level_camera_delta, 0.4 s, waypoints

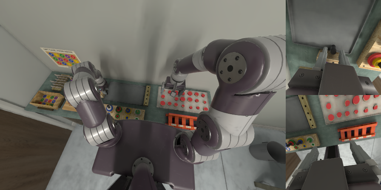R 169 555 316, 0 100 0, 99 0 -16, 94. L -334 819 484, 0 100 -1, -11 -1 -99, 36. Base. Camera 874, 0 88 48, 100 0 0

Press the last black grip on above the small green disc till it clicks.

R500500500 L501527500500500500500 B500500500
